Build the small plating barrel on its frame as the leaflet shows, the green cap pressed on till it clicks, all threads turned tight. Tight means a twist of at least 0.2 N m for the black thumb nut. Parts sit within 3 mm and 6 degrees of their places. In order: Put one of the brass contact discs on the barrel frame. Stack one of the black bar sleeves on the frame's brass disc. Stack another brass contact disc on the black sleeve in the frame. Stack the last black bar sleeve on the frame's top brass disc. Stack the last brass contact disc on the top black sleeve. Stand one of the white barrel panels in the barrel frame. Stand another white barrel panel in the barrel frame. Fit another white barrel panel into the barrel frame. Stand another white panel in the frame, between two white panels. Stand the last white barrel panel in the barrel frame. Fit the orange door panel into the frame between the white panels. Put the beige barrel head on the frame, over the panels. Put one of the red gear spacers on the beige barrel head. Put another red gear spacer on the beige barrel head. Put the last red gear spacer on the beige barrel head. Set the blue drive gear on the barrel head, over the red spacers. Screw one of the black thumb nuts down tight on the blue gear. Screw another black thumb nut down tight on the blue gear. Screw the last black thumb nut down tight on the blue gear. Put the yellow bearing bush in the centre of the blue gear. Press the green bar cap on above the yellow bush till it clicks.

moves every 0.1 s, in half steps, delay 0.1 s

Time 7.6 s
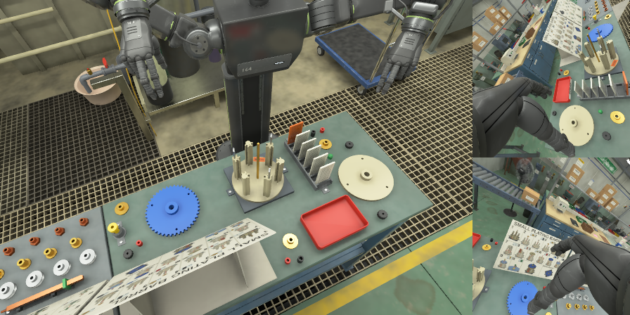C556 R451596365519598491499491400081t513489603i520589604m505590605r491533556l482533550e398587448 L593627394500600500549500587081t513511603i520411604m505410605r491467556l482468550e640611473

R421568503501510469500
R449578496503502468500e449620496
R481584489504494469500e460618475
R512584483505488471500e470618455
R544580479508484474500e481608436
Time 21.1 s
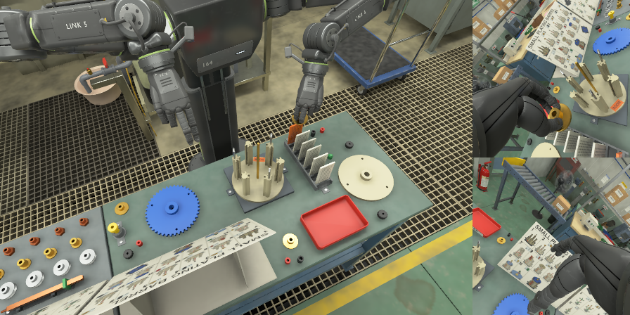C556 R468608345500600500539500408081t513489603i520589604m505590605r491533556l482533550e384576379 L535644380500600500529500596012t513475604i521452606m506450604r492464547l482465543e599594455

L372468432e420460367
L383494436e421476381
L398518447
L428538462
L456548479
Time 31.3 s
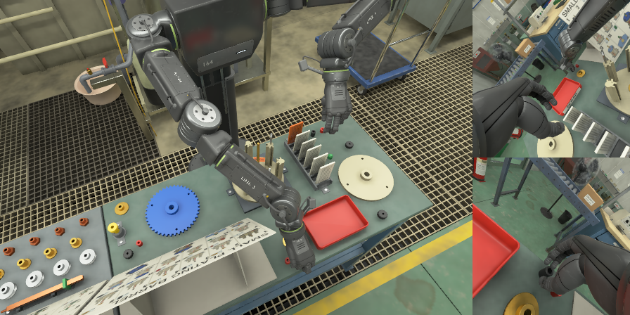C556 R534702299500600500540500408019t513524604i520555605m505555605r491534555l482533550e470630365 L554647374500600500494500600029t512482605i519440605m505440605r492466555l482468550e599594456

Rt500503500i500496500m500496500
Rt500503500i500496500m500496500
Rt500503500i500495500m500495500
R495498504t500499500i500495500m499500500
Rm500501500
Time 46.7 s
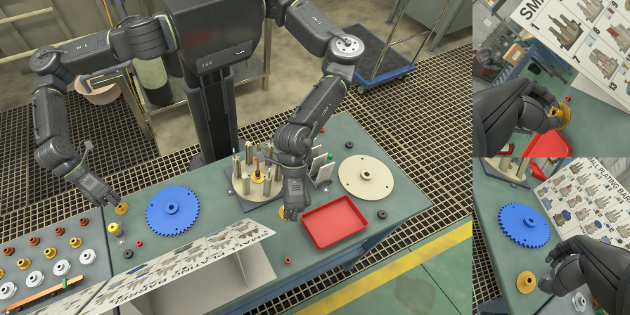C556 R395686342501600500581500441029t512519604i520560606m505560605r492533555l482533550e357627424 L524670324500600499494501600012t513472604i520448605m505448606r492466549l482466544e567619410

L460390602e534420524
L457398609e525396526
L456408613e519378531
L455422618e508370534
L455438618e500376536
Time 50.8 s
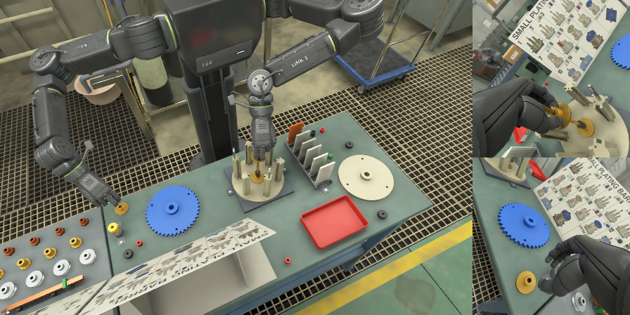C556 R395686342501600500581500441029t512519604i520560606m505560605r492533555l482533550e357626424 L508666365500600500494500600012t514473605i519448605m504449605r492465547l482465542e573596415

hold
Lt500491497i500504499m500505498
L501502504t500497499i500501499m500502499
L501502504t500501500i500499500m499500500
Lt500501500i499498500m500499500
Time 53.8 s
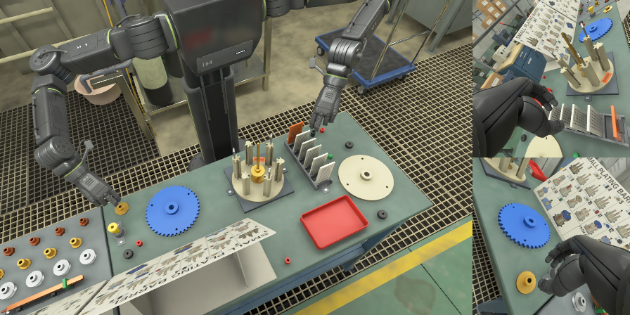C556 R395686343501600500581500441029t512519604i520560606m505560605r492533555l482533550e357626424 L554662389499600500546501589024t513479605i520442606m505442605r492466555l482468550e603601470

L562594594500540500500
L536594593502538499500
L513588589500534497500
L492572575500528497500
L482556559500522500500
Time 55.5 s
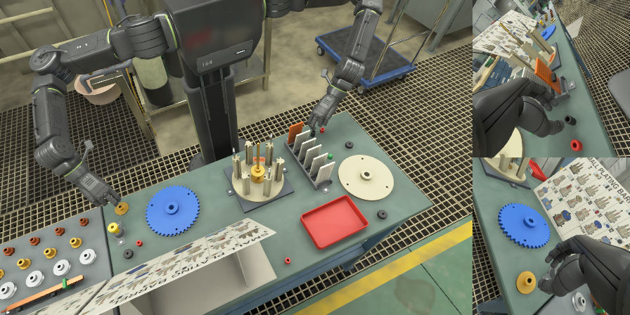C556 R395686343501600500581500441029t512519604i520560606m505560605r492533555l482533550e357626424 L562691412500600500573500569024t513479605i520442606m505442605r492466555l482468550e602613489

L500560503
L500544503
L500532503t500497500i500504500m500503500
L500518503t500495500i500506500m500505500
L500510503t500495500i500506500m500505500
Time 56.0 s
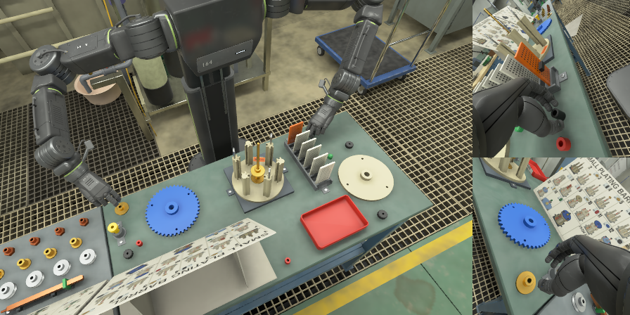C556 R395686342501600500581500441029t512519604i520560606m505560605r492533555l482533550e357626424 L562702412500600500573500569021t513478605i520444606m505444605r492466555l482468550e603616483

L501504502t500495500i500507500m500505500
Lt500495500i500507500m500505500
Lt500495500i500507500m500505500
Lt500500499i499501499m500506500
Lt500496499i499505498m500501499
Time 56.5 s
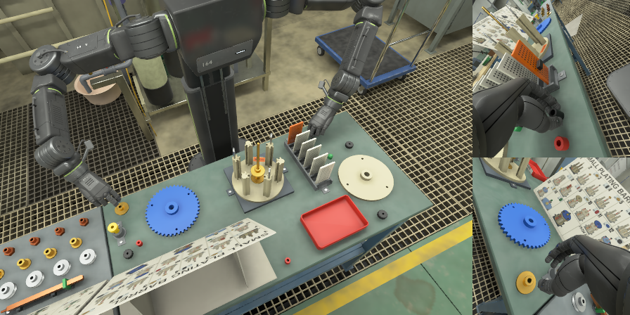C556 R395686342501600500581500441029t512519604i520560606m505560605r492533555l482533550e357626424 L562702412500600500573500569010t513473605i521451607m505451606r492466555l482468550e603617483

Lt501490497i498506498m500502498r500500499
L500498503t501487497i499507498r500500497l500500498
L500482503t501489497m500503499l501500498
L498462501
L498434501r500500498l501500498
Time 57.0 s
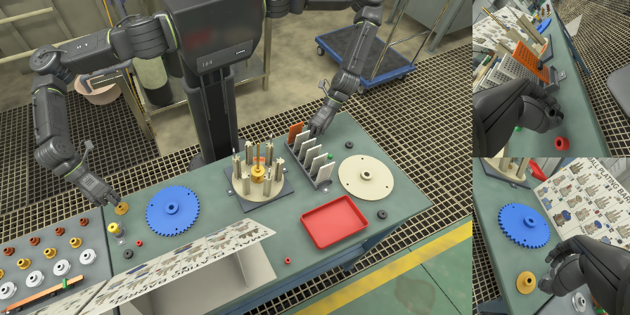C556 R395686342501600500581500441029t512519604i520560606m505560605r492533555l482533550e357626424 L562700412500600500573500569008t512472605i521452606m505451605r492466553l483468548e603616484

L500410503i498507498m500504498r500500498
L500388503t502490497r500500498l500500498
L497376500t502489497i498507498m500505498r500500498l500500498
L484376489t502488496i498508497r500500498
L469382476t501488496r500500498l500499498
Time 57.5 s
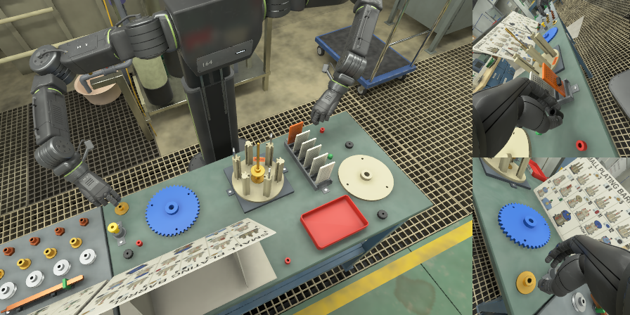C556 R395686343501600500581500441029t512519604i520560606m505560605r492533555l482533550e357626424 L562682412500600500573500569008t513472605i521452606m505451605r492466550l483468545e601613491

L447394458r500499498
L429404441m499505497
L414416428
L406426421
L401434417r499499499l500499499e495454360
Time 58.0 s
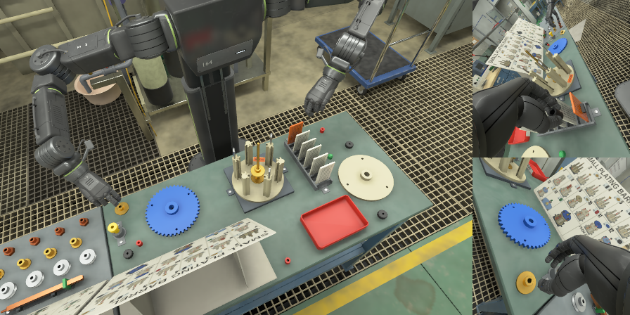C556 R395686343500600500581500441029t512519604i520560606m505560605r492533555l482533550e357626424 L550663402500600500573500569007t513472605i521452606m505452605r492466548l482467544e603608483

L400440416e484450358
L396446414e472448355
L394452412
L393458411
L393464411
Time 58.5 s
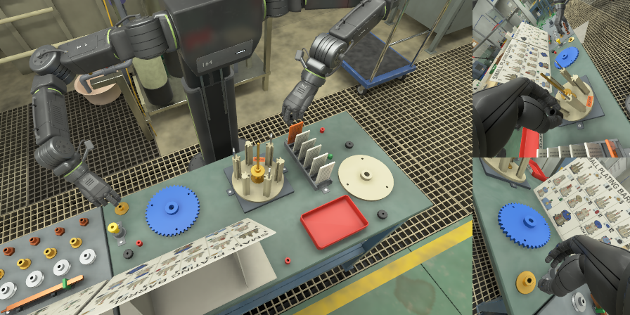C556 R395686342500600500581500441029t512519604i520560606m505560605r492533555l482533550e357626424 L528651382500600501573499569007t513472605i521452606m504452605r491465547l482466543e598597449

L398472414e432468376
L406478421
L421486434
L438492449
L461498469
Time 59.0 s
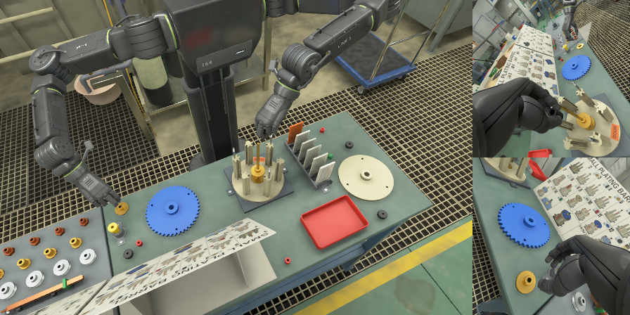C556 R395686342501600500581500441029t512519604i520560606m505560605r492533555l482533550e357626424 L510647367500600501573499568007t513471605i521452606m504452605r491465547l482466543e586593429

hold
hold
Lt500488497i498508497m501504499r500499499l500499500
L501498502
hold
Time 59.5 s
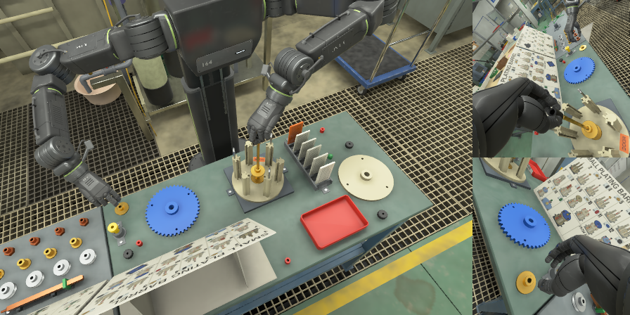C556 R395686342501600500581500441029t512519604i520560606m505560605r492533555l482533550e357626424 L508647365500600500573500569007t512472605i521453606m505451605r491464547l482465543e584593426

L501500502
L500504503
L498508504
L499510506
L499512506
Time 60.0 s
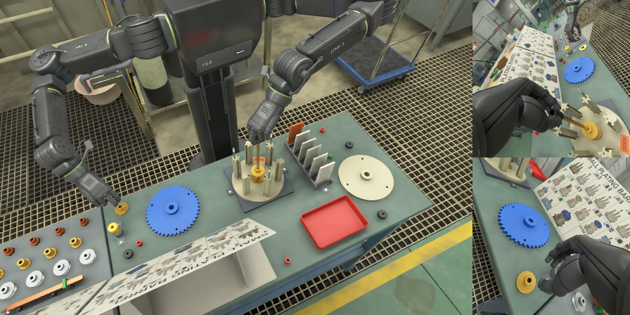C556 R395686342501600500581500441029t512519604i520560606m505560605r492533555l482533550e357626424 L507648365500600500573500569007t512472605i521453606m506451605r491464547l482465543e584593426

L500514503
L500516500
L502514499
L501514502t502488496
L502520503
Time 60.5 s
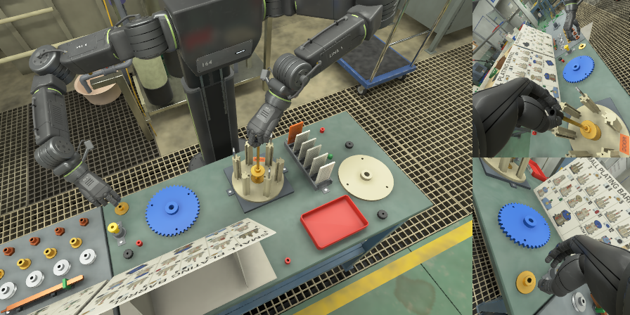C556 R395686342501600500581500441029t512519604i520560606m505560605r492533555l482533550e357626424 L507651365500600500573500569007t512472605i521453606m506451605r491464547l482465543e583595425

L502528503
L502540503
L502548503
L501556504e494522489
L501560504
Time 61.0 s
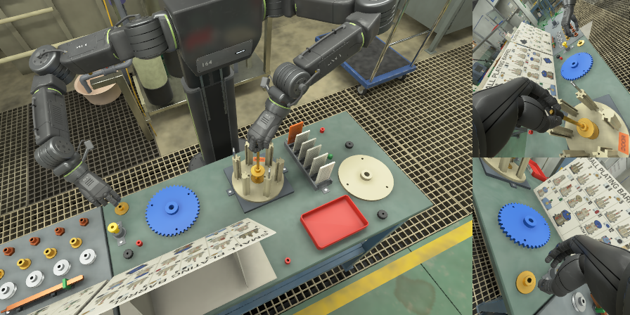C556 R395686342501600500581500441029t512519604i520560606m505560605r492533555l482533550e357626424 L508657365500600500573500569007t512472605i521453606m506451605r491464547l482465543e584598425

L500556503
L500546503
L500534503
L502524503t503488496m499506497
L502514503
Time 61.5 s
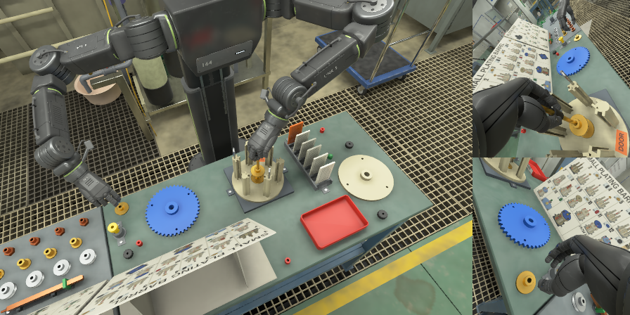C556 R395686342501600500581500441029t512519604i520560606m505560605r492533555l482533550e357626424 L508668365500600500573500569007t513472605i521453606m505451605r491464547l482465543e583603423

Lt502491497i498506498m500504498
Lt500497499i499502499m500501500
L500502503t499500500i500499500m501499501
Lt499501500i500499500m500498500
Lt499502500i500499500m500497500
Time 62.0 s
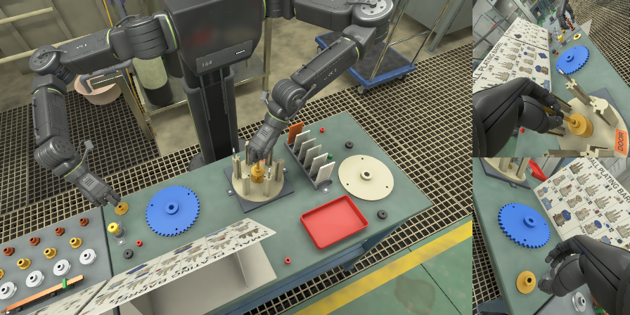C556 R395686342501600500581500441029t512519604i520560606m505560605r492533555l482533550e357626424 L508669365500600500573500569010t513473605i521451606m506450606r491464547l482465543e583604423

Lt499502500i500498500m500497500
Lt500505500i500493500m500494500r500501501l500501501
Lt500505500i499492500m500494500l500500502
Li499494499r500502505l500501503
Lt500501499r500501504l501502504
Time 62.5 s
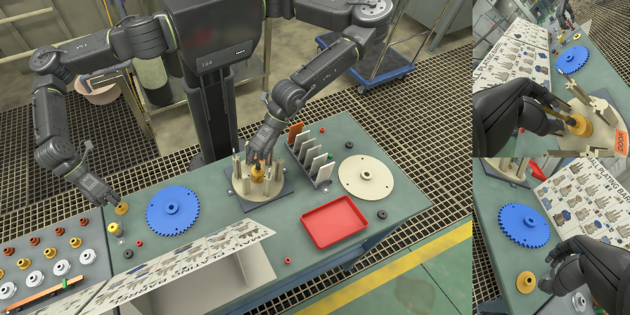C556 R395686342501600500581500441029t512519604i520560606m505560605r492533555l482533550e357626424 L507669365500600500573500569023t512479605i520443606m505443606r491465549l481465545e583604423

R500500503 L502496503l501502504
R501516504 L502480503r500500502l500500502
R501534504 L502458503l500500501
R501556504 L500428503r500500502l500500501
R501568504498502501500 L500406503500498500500t500498500i500503500m500503499r500500503l501501502
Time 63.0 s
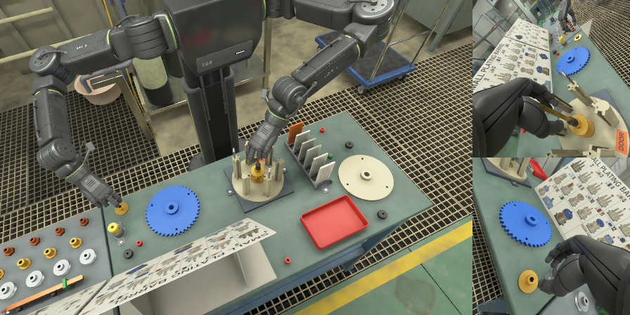C556 R395689343501600500581500441029t512519604i520560606m505560605r492533555l482533550e357626424 L508665365500600500573500569024t513479604i520442605m505442606r491466553l482467548e583603423

R500566503e505514484 L504398502499490498500i500501500m500502499e499440516
R501558504 L511404501498482497500t501493499i499503500m500504499r501500500l501500500e499436518
R501542502 L530428502495472494500t500500501i499500500m500499500r500500501l500500501
R502530503t500503500i500495500m500497500 L548454501494464492500t500498500i500502500m500502500r500500501l500499500
R501518502t500505500i500493500m500495500 L567482499494456492500t500501501m500500501l500500501
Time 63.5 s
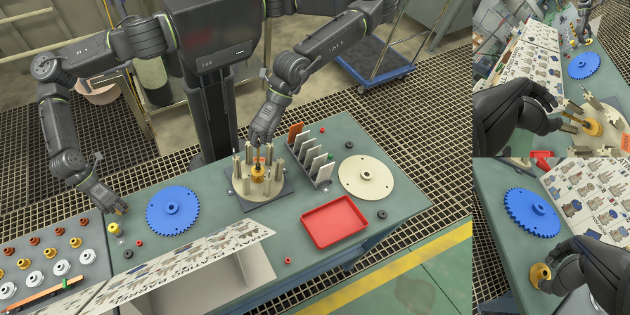C556 R395701343500600500580500440028t512519604i520560606m505560605r492533555l482533550e357628421 L510648365502600498565500576018t513475604i519445605m505445605r492466555l482467550e584592427

Rt500505500i500493500m500495500 L576504497493452490500t500497499i500502500m500502500l500500499
Rt500505500i500493499m500495500 L580520496494450489500t500501500i500501500m500500501l500501500
R501500502t500504500i500493499m500495500 L580528496493448488500t500501500l501500500
Rt500504500i500494500m500495500 L580534496495448486500i500499500l500500501
Rt500499500i500499500 L578538496495448486500m500500499
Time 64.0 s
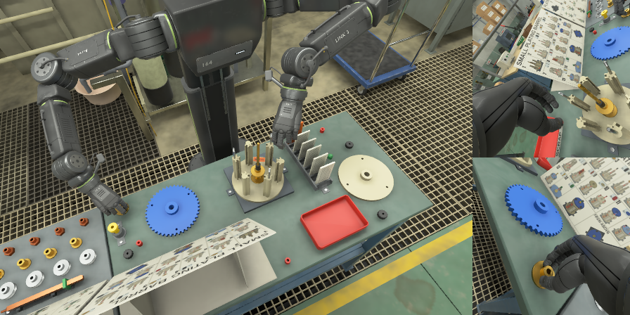C556 R395703343500600500580500440014t512524605i520550606m505552606r492533555l482533550e358629420 L527651363510599496534500594017t513475604i520446605m505446606r492466556l482467550e588590433

Rt501505499i499498499m500498499 L578540496496448485500m500500499e506512501
Rt501510497i499497498m500497498r500500498l500500499 L576542494496448485500e501510494
Rl500500498 L576544494499448486500
R500498503t501510497i499496498m500496498r500500497 L576544494499450486500l500500499
Ri499495499m500495498l500500498 L576544494501450484500
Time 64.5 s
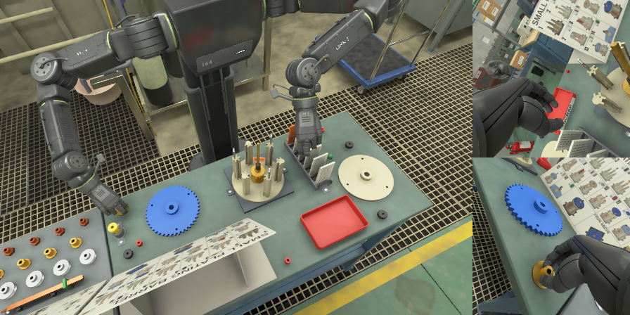C556 R395703343500600500580500440013t513526604i520550605m505552605r492533553l482533548e358629420 L542659362520598500500500600017t513475604i520446605m505446605r492466556l482467550e589593433

Rr500500498l500500498 L576544494502450486500
Rt500508498r500500498 L573542497502450486500e484506477
L570536496503454488500e482496476
Rr500500498l500501498 L559530498503462488500e480490477
L546520497503470490500e485498481
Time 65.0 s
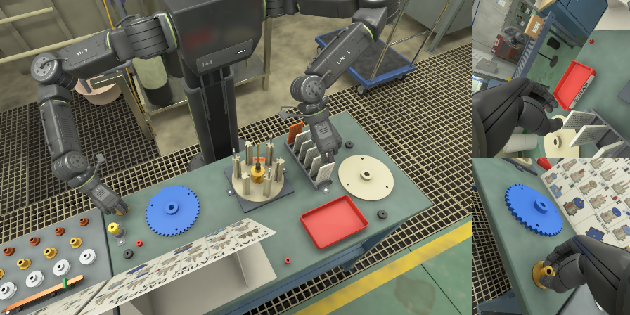C556 R395703343500600500580500440013t513525604i520550606m505552605r492533551l482533546e358629420 L555666361526596508471500596017t513476604i520446605m505446605r492466556l482467550e587595430

L530512500502480493500e490500487
Rt500509497r500501498l500501498 Le494500492
hold
hold
hold
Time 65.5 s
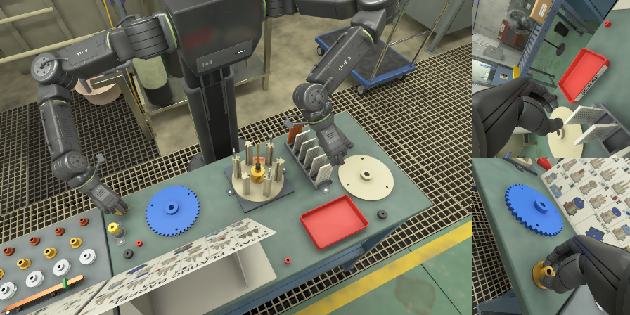C556 R395703343500600500580500440013t512525604i520549606m505552605r492534548l482535543e358629420 L560668360528595512460500592017t513476604i520446605m505446605r492466556l482467550e585594428

R504482502t501509498r499501499
R510466503500498500500
R528448501500496500500
R551440501500494500500
R578430500500492500500t501510497r500501500
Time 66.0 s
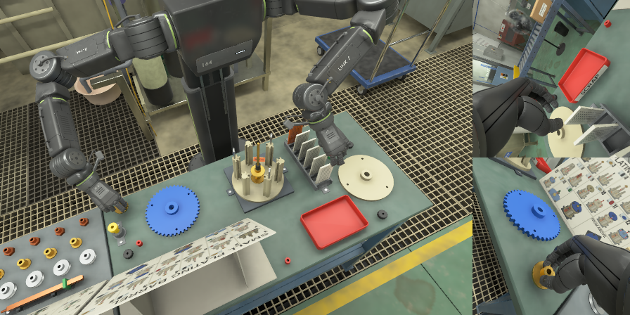C556 R397698343500600500581500441013t512525604i520549606m505552605r491535547l482535543e357628421 L560668360529595513460500592017t513476604i520446605m505446605r492466556l482467550e585594428

R598426500500492500500t501511497i499494498m500495498e498458461
R614422500500490500500t501512497m500494498e502464450
R624420500500490500500t501513497
R628420502500488500500
R628420502500488500500
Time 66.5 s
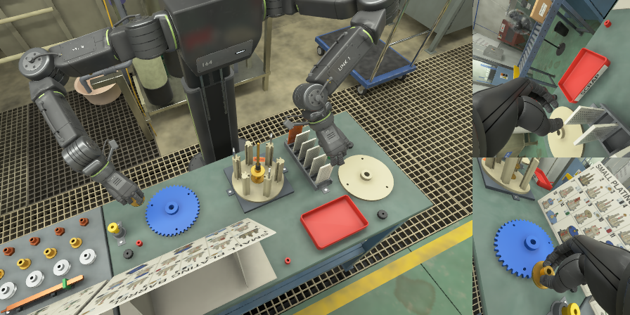C556 R417684342499600500584500446012t512526605i520549606m506552606r492536547l482535543e357621414 L560668360529595513460500592017t513476604i520446605m505446605r492466556l482467550e585594427

R629422504499488498500
R630422505500490497500
R632424507500490497500
R631426510502490499500
R631428510499488498500
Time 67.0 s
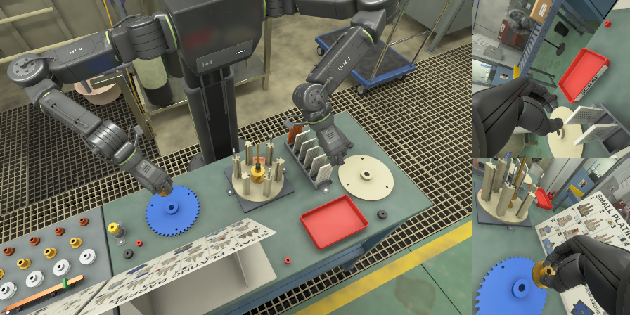C556 R445667342500600500588500453012t512526605i520549606m506552606r492536547l482535543e363613393 L560668360529595513460500592017t513476604i520446605m505446605r492466556l482467550e585594427

R631428513499488498500
R632430514499488498500e579440399
R635430517499490498500
R634434520500490500500
R635436525500490500500
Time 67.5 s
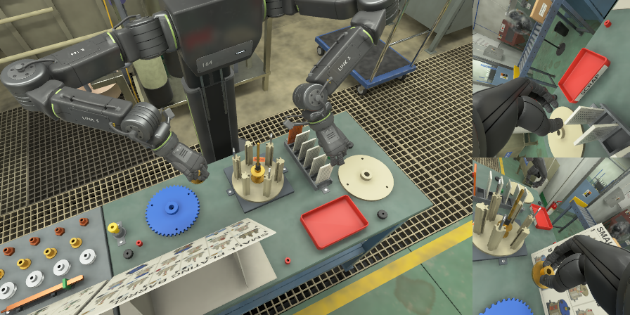C556 R468655344500600500591500459012t512526605i520549606m506552606r492536547l482535543e374605377 L560668360529595513460500592017t513476604i520446605m505446605r492466556l482467550e585594428

R634440530500490500500
R635444537499488498500
R632452547499488498500e621444444
R625464557500490497500e617450455
R607482569500490497500e606460467
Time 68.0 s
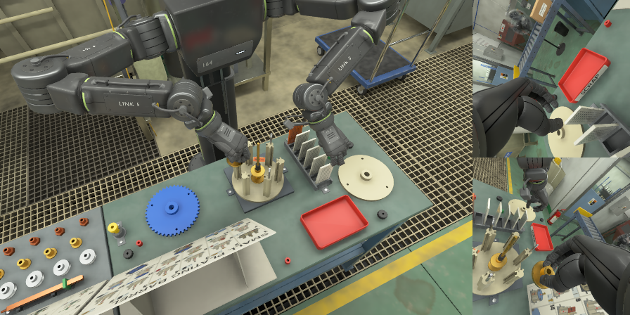C556 R497644351499600500594501467012t512526605i520549606m506552606r492536547l482535543e401590361 L560668360529595513460500592017t513476604i520446605m505446605r492466556l482467550e585594428

R583502578500492497500
R552516574499492498500
R524524564
R509520544
hold
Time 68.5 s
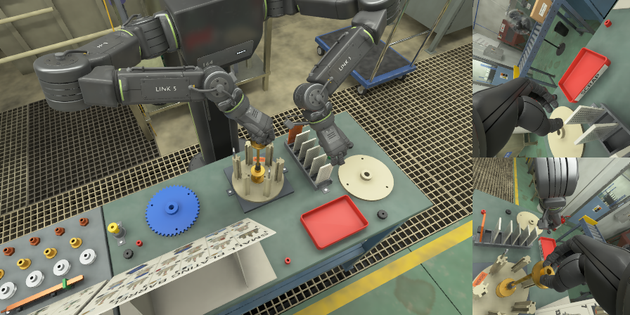C556 R508646364500600500596500471012t512526605i520549606m506552606r492536547l482535543e413588357 L560668360529595512460500592017t513476604i520446605m505446605r492466556l482467550e585594428

hold
R498500504502498499500
hold
hold
R500500503500500500500
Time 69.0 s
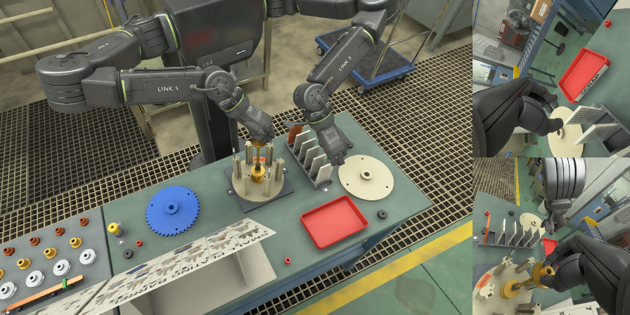C556 R508647365500600500596500472012t512526605i520549606m506552606r492536547l482535543e413588357 L560668360529595512460500592017t513476604i520446605m505446605r492466556l482467550e585594428

hold
R500500503
hold
R498502504
R496504505
R496510505
R496512505
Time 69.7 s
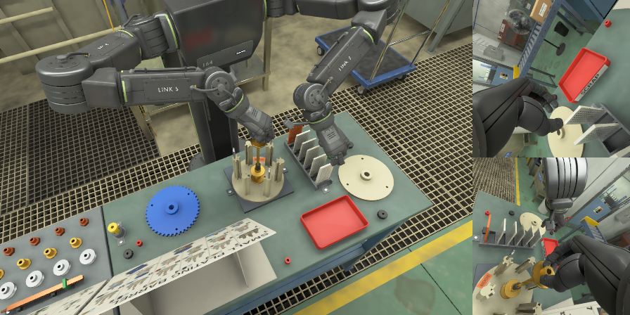C556 R508648365500600500596500472012t512526605i520549606m506552606r492536547l482535543e413588357 L560668360529595512460500592017t513476604i520446605m505446605r492466556l482467550e585594428

R500514503
R502514499
R503514500
R500514503
R498520504
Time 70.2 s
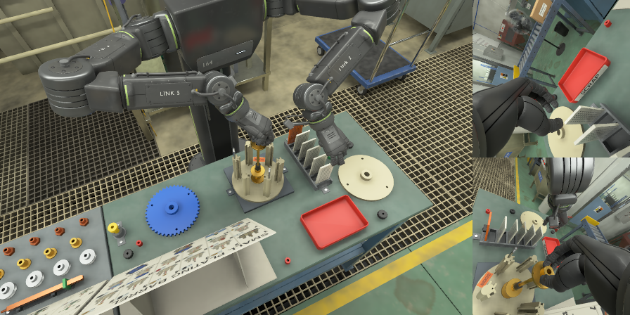C556 R508651365500600500596500472012t512526605i520549606m506552606r492536547l482535543e413590356 L560668360529595512460500592017t513476604i520446605m505446605r492466556l482467550e585594428

R500528503
R500538503
R500548503
R500556503e514526492
R500560503
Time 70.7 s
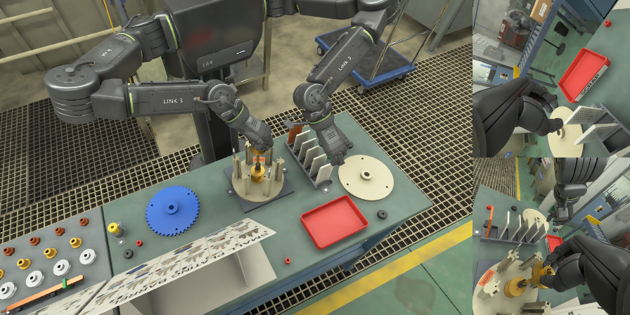C556 R508658365500600500596500472012t512526605i520549606m506552606r492536547l482535543e414594355 L560668360529595512460500592017t513476604i520446605m505446605r492466556l482467550e585594428

R500554503
R500544503
R500532503
R500522503t502513496
hold
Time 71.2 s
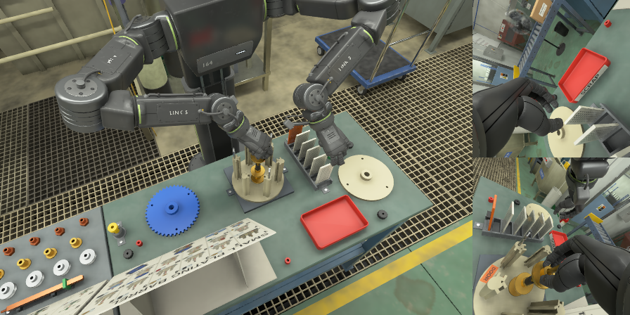C556 R508668365500600500596500472012t512526605i520549606m506552606r492536547l482535543e416600354 L560668360529595512460500592017t513476604i520446605m505446605r492466556l482467550e585594428

R500506503t502510497i500496498m499495498
Rt500503499i500499499m500498499
R500502503t500499500i500501500m500501500
Rt499499500i499501500m500502500
Rt500498500i499502500m500502500
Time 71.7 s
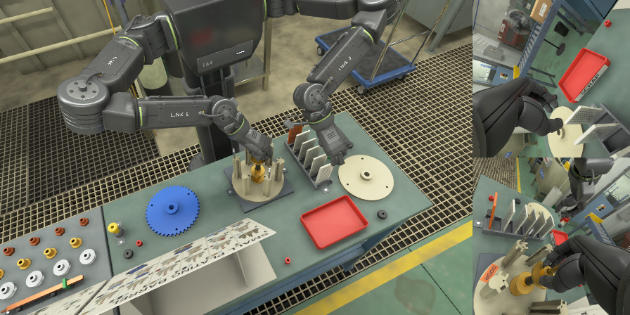C556 R508669365500600500596500472015t513524605i520550605m505553606r492536547l482535543e416600354 L560668360529595512460500592017t513476604i520446605m505446605r492466556l482467550e585594428

Rt500497500i500504500m500503500r500500501l500500501
Rt500494500i500509500m500506500l500499503
Rt500496500r500499505l500499502
Ri500505500r500499503l500498504
Rl500500503
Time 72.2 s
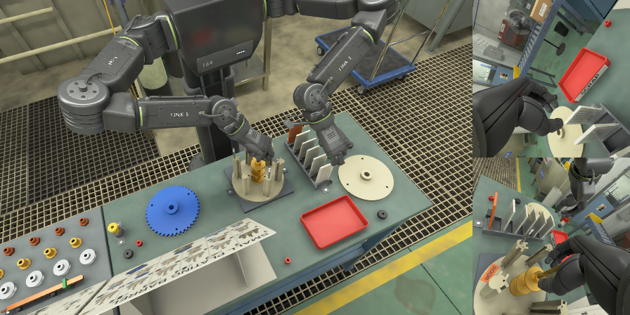C556 R508669365500600500596500472027t512519605i520559605m505559606r492535550l482534545e416600354 L560668360529595512460500592017t513476604i520446605m505446605r492466556l482467550e585594428

Rr500500502
Rl501500501
R498500501l500500501
Rr500500502l500500501
Rl500500501
hold
Rr500500501
hold
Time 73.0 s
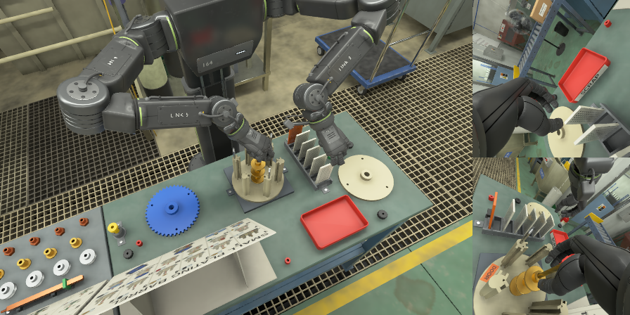C556 R508669365500600500596500472028t512519605i520559605m505559606r492534555l482534549e416600354 L560668360529595512460500592017t513476604i520446605m505446605r492466556l482467550e585594428

Rr500499501
R500490503 L500512503
R500474503 L498536501
R500450503 L497552502
R498426501 L498556501
R498414501t500506500i500495500m500495500l501499501 L500548503
R500414503500504500500e491444515 L500536503
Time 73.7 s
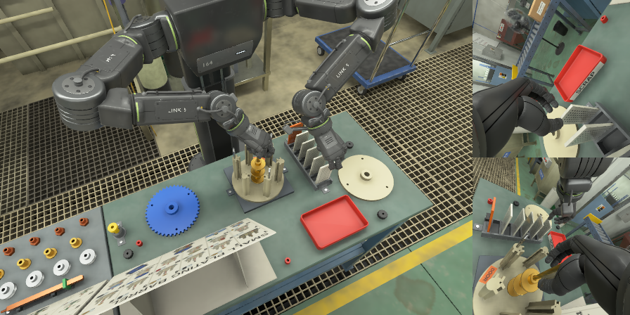C556 R508663365500600500596500471028t512519605i520559605m505559606r492534555l482534549e415597354 L560675360529595513460500592017t513476604i520446605m505446605r492466556l482467550e585598426

R496426498500512500500t500502499i500499500m500498499e493454513 L500524503t500495500i500505500m500504500
R493444490500524500500t500506499i500498500m500497499r500500499l500500499 L500516503
R486462478500534500500t500501500m500499500r500501500l499500500 Li500505500m500504500
R480476470500542500500l500500501 Lt500496500i500505500m500505500
R475484464500546500500l500500501 Lt500496500i500505500
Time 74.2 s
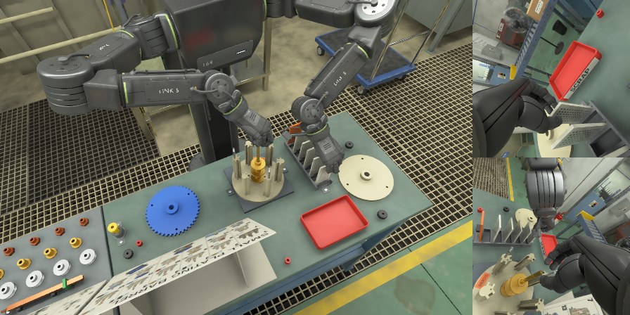C556 R507649363500600500593500462016t513526604i520555605m505554605r492534555l482533549e413589357 L560680360529595513460500592009t513471604i520450605m505449605r492466556l482467550e584601425

R473490462498548501500 Lt500496500i500505500m500505500
R473494462498548501500r500499500 Li500506500m500505500
R474496460498548501500 Lt500501500i500501500m500505500
R474496460500548500500e500494503 Lt500494498i499503499m500501499r500500499
R474498460500548500500e500490503 Lt500492498r500500498l501499498
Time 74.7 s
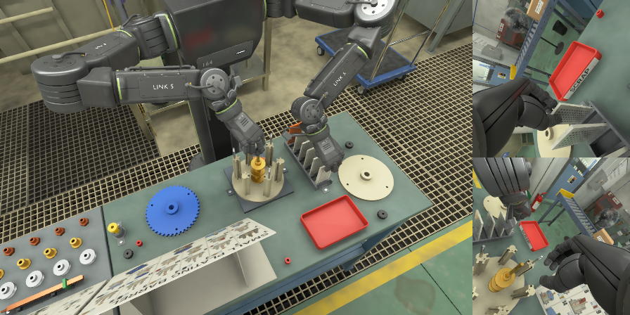C556 R502647356500600500576500435016t512525605i520554605m505554606r492534556l482533550e410589358 L560680360529595512460500592003t513470605i520455606m505455606r492466556l482467550e584602425

R475498461498548501500e503492500 Lt500491498i499504499m500501499r500500497
R475498464498544501500e507498500 Ll501500498
R478496469498540501500e506498498 Lr500500498l500500498
R483496475498532501500e504496499
R487496483498522501500
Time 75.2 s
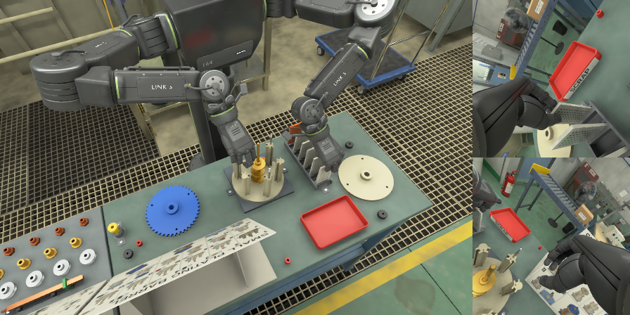C556 R497647348500600500552500415016t512525605i520554605m505554606r492533556l482533550e410587358 L560680360529595512460500592002t513469605i520455606m506454606r492466553l482467547e584602425

Lt501493498r500499499
R498498497500506500500
hold
hold
R500498503
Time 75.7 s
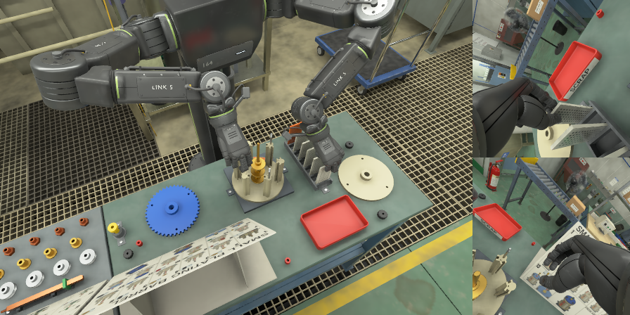C556 R496647345500600500543500410016t512525605i520554605m505554606r492533556l482533550e411587358 L560680360529595512460500592002t513469605i520455606m506454606r492465551l482467546e585602425

hold
hold
hold
L497500502
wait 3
L500482503e498484501
L500462503
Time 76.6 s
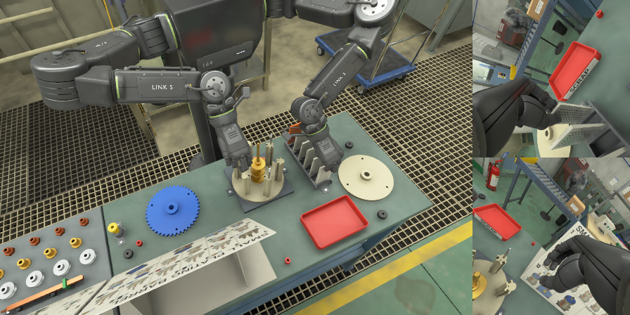C556 R495647345500600500543500410016t512525605i520554605m505554606r492533556l482533550e411587358 L559680360529595512460500592002t513469605i520455606m506454606r492465551l482467546e584602425

L501430502
L500408503500502500500
L500402503500510500500
L498408504500518500500e509446531
L498428504500528500500e515460536
